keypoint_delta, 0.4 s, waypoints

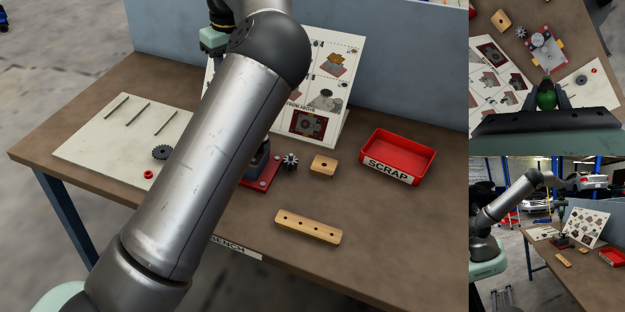R -21 495 766, 0 100 0, -82 0 -57, 33. Camera 741, -1 70 71, 100 1 0

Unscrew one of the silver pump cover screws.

R500500500475501463524501535
